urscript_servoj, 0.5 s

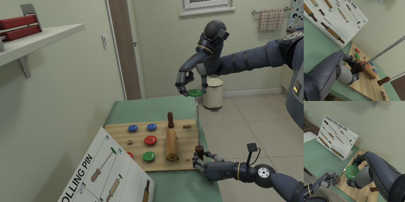R joints 67 26 -41 124 62 -102 63, 452 -26 314, -9 30 -95, 95 31 0, 48, tips 15 11 125, 23 74 125, 6 75 125, -10 41 59, -22 40 54. L joints -18 17 -33 118 -56 -22 145, 434 21 64, 56 -82 -15, -82 -57 0, 18, tips 15 -28 124, 24 -61 125, 6 -62 125, -10 -43 56, -22 -42 50. Torso joints 729. Base. Camera 447 639 629, 21 -87 -45, -98 -17 -11
servoj([1.1640, 0.4467, -0.7149, 2.1616, 1.0773, -1.7790, 1.1003]) # right
rq_move(127) # right
set_thumb([0.015, 0.011, 0.125]) # right
set_index([0.023, 0.074, 0.125]) # right
set_middle([0.006, 0.075, 0.125]) # right
set_ring([-0.010, 0.041, 0.059]) # right
set_little([-0.022, 0.040, 0.054]) # right
servoj([-0.3089, 0.2880, -0.5839, 2.0543, -0.9779, -0.3794, 2.5252]) # left
rq_move(206) # left
set_thumb([0.015, -0.028, 0.124]) # left
set_index([0.024, -0.061, 0.125]) # left
set_middle([0.006, -0.062, 0.125]) # left
set_ring([-0.010, -0.043, 0.056]) # left
set_little([-0.022, -0.042, 0.050]) # left
set_torso([0.729])
set_base([0.000, 0.000, 0.0000])

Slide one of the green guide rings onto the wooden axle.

servoj([1.1652, 0.4461, -0.7148, 2.1622, 1.0781, -1.7805, 1.1017]) # right
rq_move(166) # right
set_thumb([0.015, 0.018, 0.124]) # right
set_index([0.023, 0.070, 0.125]) # right
set_middle([0.006, 0.072, 0.125]) # right
set_little([-0.021, 0.040, 0.053]) # right
servoj([-0.4160, 0.0653, -0.3910, 1.9680, -1.2620, -0.0680, 2.6810]) # left
rq_move(246) # left
set_thumb([0.016, -0.046, 0.119]) # left
set_index([0.022, -0.054, 0.123]) # left
set_middle([0.005, -0.053, 0.122]) # left
set_ring([-0.011, -0.043, 0.055]) # left
set_base([0.000, 0.000, -0.0006])
